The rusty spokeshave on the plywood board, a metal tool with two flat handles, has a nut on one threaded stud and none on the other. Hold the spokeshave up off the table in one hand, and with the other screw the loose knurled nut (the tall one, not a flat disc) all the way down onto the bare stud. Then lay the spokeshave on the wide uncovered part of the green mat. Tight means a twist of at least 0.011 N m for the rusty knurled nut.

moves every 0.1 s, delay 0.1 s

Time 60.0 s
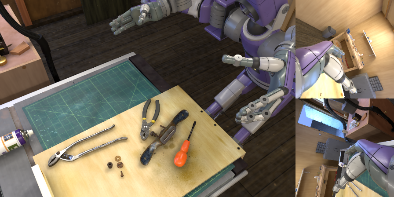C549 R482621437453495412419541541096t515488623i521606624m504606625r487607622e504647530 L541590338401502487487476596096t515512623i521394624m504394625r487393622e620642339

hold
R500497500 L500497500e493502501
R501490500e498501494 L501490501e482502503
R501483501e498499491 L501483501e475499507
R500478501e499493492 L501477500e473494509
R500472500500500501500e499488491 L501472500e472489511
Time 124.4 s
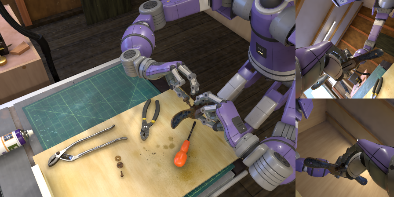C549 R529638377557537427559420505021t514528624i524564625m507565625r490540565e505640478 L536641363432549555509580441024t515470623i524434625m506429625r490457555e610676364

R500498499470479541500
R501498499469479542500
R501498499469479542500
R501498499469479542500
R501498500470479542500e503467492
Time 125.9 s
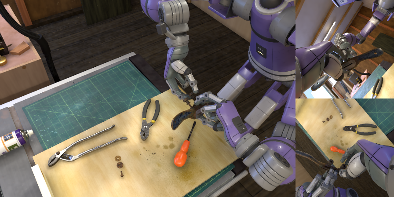C549 R530638377557538427440580495021t514528624i524564625m507565625r490540565e502613485 L536641363432549555509580441024t516470623i524433625m506429625r490457555e610675364

R500501501470479540500
R500501501472481538500
R500501501482488524500
R500501500493496508500
Lt502478492
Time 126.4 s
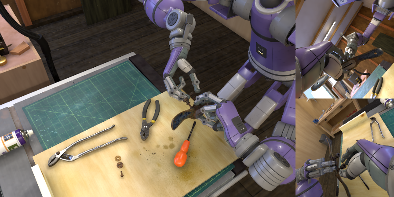C549 R530638377557538427418531452021t514528624i524564625m507565625r490540565e500621495 L536641363432549555509580441024t516470623i524433625m506429625r490457555e610676364

hold
hold
hold
R500500500500499500500t501504500i499495500m500495500
hold
Ri500494500m500495500
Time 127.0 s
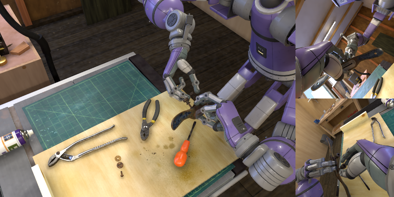C549 R530638377557538427418531452015t515531624i524561626m507561625r490540565e500621495 L536641363432549555509580441024t516470623i524433625m506429625r490457555e610676364

R500500500502501497500t500503500i500494500m500495500
R499500500513509482500t500503500i500494500m500495500e501486491
R500500499525517467500t500501501i500499500m500495500
R501499499531520460500t501504499i499498499m500499499
R501498500532521459500t501510497i499496498m499498498r500500498
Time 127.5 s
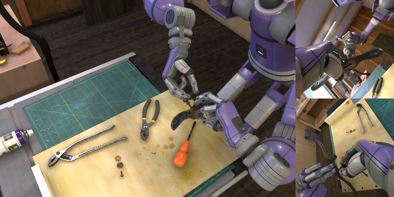C549 R530638377557537427428565476010t515532625i524556626m507557626r490540565e501617491 L536641363432549555509580441024t516470623i524433625m506429625r490457555e610676364

R501499500532521458500t502514495i499494497m499496497r500500497e507487469 Le500499500
R501499499532521458500t501512496r500500497
R500499499532521458500t501512497i498492498m500493498r500500497
R500500499532521459500t501511497r500500497
R500500499532521458500m500493497r500500497
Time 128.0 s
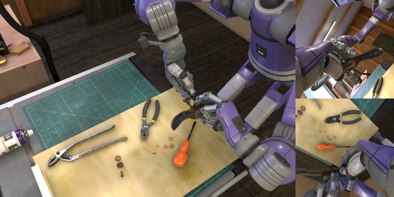C549 R530638377557537427498589545007t515535624i524556626m506557625r490540561e505612475 L536641363432549555509580441024t516470623i524433625m506429625r490457555e610676364

R500500499531521459500r500501497
R499500499531521458500
R499500499531521458500
R499500499532522458500r500501498
R500501499531521459500
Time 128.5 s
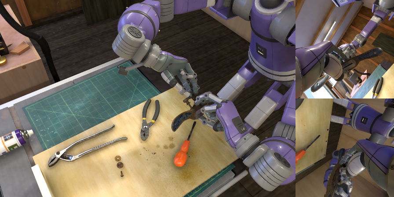C549 R530637377557538427570524568007t515535624i524556626m506557625r490541558e510620461 L536641363432548555509580441024t516470623i523433625m506429624r490457555e610676364

R499501499530521459500e495527512 Lt500478492
R499501500531521458500
R500501500531521458500
R500501500531521459500
R499501500531522459500e490522544
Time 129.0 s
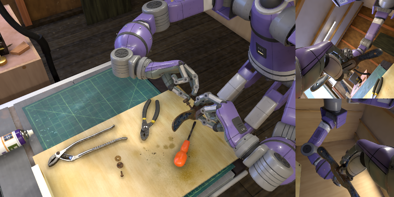C549 R530638376558538428572435523007t515534624i524556626m506557625r490542556e507634469 L536641363432549555509580441024t515470623i523434625m506429624r490457555e610676364

R499501501531522458500
R500501501531521459500
R500501500531521458500
R500501500530522459500
R500501500531522459500m500495498r500501499
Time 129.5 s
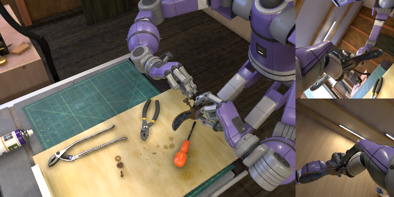C549 R530638376558537428494413451007t515534624i524556626m506556625r490542556e503643495 L536641363432549555509580441024t515470623i523434625m506429624r490457555e610676364

R500501500532522459500
R500501500532521459500
R500501500532521459500
R500500500532521460500
R500500500532522460500
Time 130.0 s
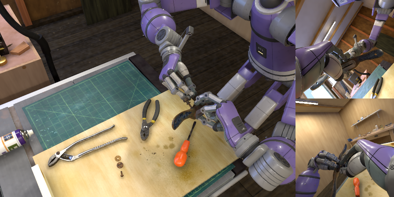C549 R530638377558537428426487434007t515534624i524556626m507557625r490543555e502641499 L536641363432549555509580441024t515470623i523434625m507429624r490457555e610676364

R500500500530520463500e496478479
R501500501519513476500
hold
R500500500
hold
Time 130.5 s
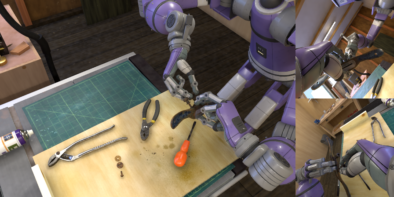C549 R530638377557537427418531452007t515534624i524556626m507557625r490543555e501635493 L536641363433549555509580441024t514470623i524434625m507429625r490457555e610676364

Rt501509497i499495498m499496498
Rt500503499i500498499m500499499
R500500501501500500500t500499500i500501500m500501500 Lt503477493i499507499m499518492
Rt500499500i500501500
R500500500t500498500i499502500m500502500
Rt500497500i499502500m500502500
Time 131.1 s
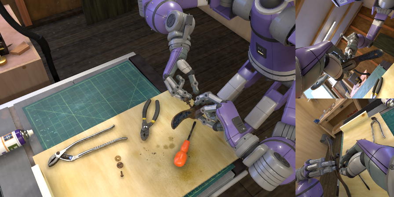C549 R530638377557538427418532452011t515532624i524558626m507559626r490543555e501634493 L536641363433549555509580441024t515470624i524434625m507429625r490457555e610676364

Rt500495500i500507500m500507500r500499502
Rt500497500i500509499r500499505
Ri500506499m500504500r500499505
Ri500501500r500499505
R500500500497498503500i500499500r500499505
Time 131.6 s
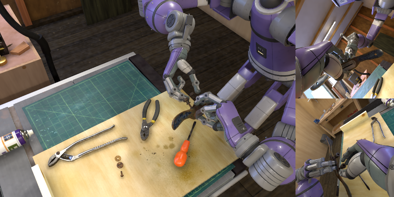C549 R530638377557538427418532452023t515528624i524566625m507565626r490542561e501634493 L536641363432549555509580441024t515470624i523434625m506429625r490457555e610676364

R500500500487492517500r500499505
R500501500476484532500i500499500r500499503e503521520
R500501501470480540500
R499500501468479542500
R499501500468479542500
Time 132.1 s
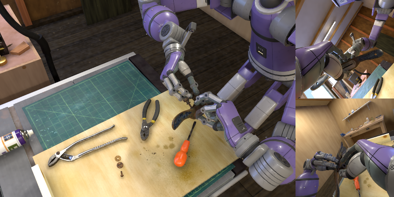C549 R530638377557538427437464432022t515528624i524565626m507565626r490540566e503643500 L536641363432549555509580441024t515470624i523434625m506429625r490457555e610676364

R499500500468479542500
R499500500468479541500e500501487
R499500500468478541500
R500502500469478542500
R500500499469479542500 Lt503476491m499517492
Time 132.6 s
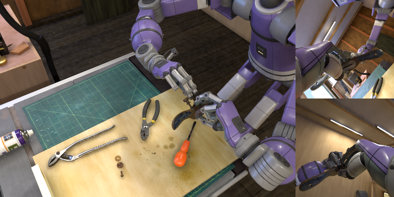C549 R530638377557537427505410458022t515528624i524565626m507565626r490540566e503643495 L536641363432549555509580441024t515470624i523434625m506429625r490457555e610676364

R500500499469479542500
R500499499470479541500
R500498499470479541500
R500498499469478542500
R501498499469478543500
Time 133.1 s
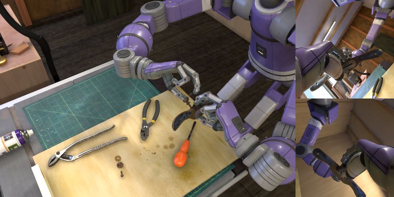C549 R530638377557537426577444531022t515528624i524565626m507565626r490540566e507635470 L536641363432549555509580441024t515470624i523434625m506429625r490457555e610676364

R501498499469479543500e509466473
R501498500469479542500
R501498500469478542500
R501498500470479541500
R501498500470480542500
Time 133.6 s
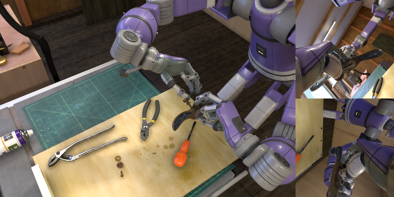C549 R530638377557537427564536568022t515528624i524565626m507565626r490540566e510620462 L536641363432549555509580441024t515470624i523434625m506429625r490457555e610676364

R500499500469479543500e493479519
R500500501469479542500
R500500501469479542500
R500499501470480541500e491490530
R500500501470479541500
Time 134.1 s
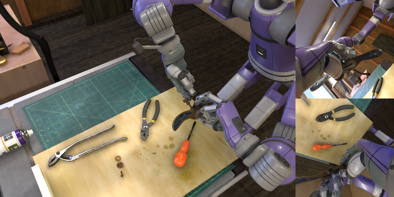C549 R530638377556538427486592537022t515528624i524565626m507565626r490540566e505612475 L536641363432549555509580441024t515470624i523434625m506429625r490457555e610676364

R501500501469479541500
R500502501469479541500
R500501500469479541500e494509530 Le500501500
R500501500469480541500
R500500501472481537500
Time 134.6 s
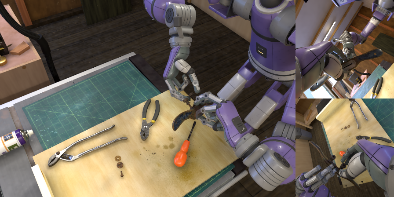C549 R530638377557538427422554468022t515528624i524565626m507565626r490540566e501616491 L536641363432549555509580441024t515470624i523434625m506429625r490457555e610676364

R500501501482488523500
Lt502477492i500507498
hold
R500500500
R500500500500500500500t500503500i500496500m500497500
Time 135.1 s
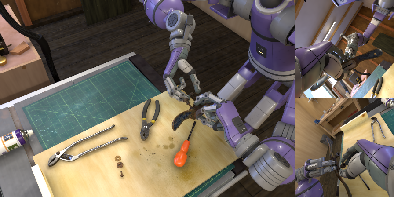C549 R530638377557538427418531452022t515528624i524565626m507565626r490540566e500621495 L536641363432549555509580441024t515470624i524433625m506429625r490457555e610676364

R499499499500499500500t500505500i500494500m500494500
R498499499501498500500i500494500
R498499499t500504500i500494500m500494500
R499500500502501497500t500504500i500494500m500494500
R500500500513508483500t500499500i500493500m500496500
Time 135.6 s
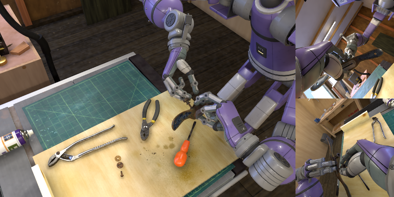C549 R530638377558538428419532451011t515533625i524557626m507559626r490540566e501620495 L536641363432549555509580441024t515470624i524433625m506429625r490457555e610676364

R500500499526517468500t501503499i499497499m499498499
R501499499532521461500t501510497i499497498m499497497r500500499e506475472 Le500501500
R501499500533521460500t502516495i499496497m499495496r500500497
R500499500532521459500m500494497
R500499500532522460500i498493497r500500497
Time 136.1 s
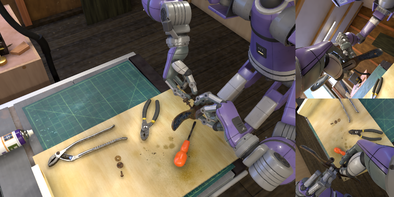C549 R530638377559538428457589512007t515535624i524556626m506557625r490540563e504611481 L536641363432549555509580441024t516470624i524433625m506429625r490457555e610676364

R500499499532521460500r500500497
R500499499532521460500
R500500499532522459500r500500497
R499500499532522459500
R499500499532521459500t502511496r500501497
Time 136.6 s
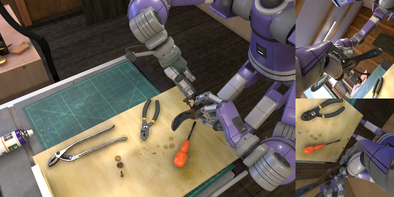C549 R530638376558539428530572563007t515535624i524556626m506558625r490540559e508613467 L536641363432548555509580441024t516470624i524433625m506429625r490457555e610676364

R500500499532521459500
R500500499532522460500
R499500500532522460500t501511497r500501499e499523501 Lt500477492
R499501500531522459500
R499501500531522459500
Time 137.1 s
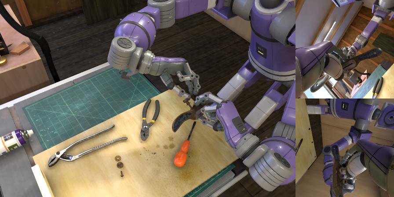C549 R530638376558539429580486558007t515535624i524557626m506557625r490542557e511624459 L536641363432548555509580441024t516470624i524433625m506429624r490457555e610676364

R499500500532522458500r499501499
R499500500532522458500e487526541
R500501500531522460500
R500501501532522460500
R500500501531522459500
